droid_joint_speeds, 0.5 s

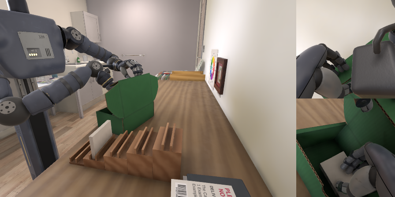R joints 39 3 -62 99 9 -85 46, 483 105 65, 4 2 -100, 93 36 5, 23, tips 15 26 125, 21 65 126, 4 62 125, -13 65 121, -28 67 109. L joints 20 64 -44 132 -20 -33 79, 507 168 201, 68 -29 -68, -62 27 -74, 29, tips 14 -26 124, 18 -69 125, 4 -71 125, -13 -68 122, -29 -66 109. Torso joints 720. Camera 860 -444 327, -40 86 -31, 91 41 -2

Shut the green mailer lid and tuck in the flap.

[0.00, 0.00, 0.00, 0.00, 0.00, 0.00, 0.00, 0.93, 0.000, 0.006, 0.000, 0.001, -0.002, 0.000, 0.000, 0.005, 0.000, 0.000, 0.000, 0.000, 0.000, 0.000, 0.000, 0.22, 0.10, -0.18, -0.06, 0.37, 0.13, -0.22, 0.67, 0.002, -0.006, 0.002, 0.004, 0.005, 0.002, -0.001, 0.003, 0.000, -0.001, 0.001, 0.000, 0.001, -0.005, 0.000, 0.000]
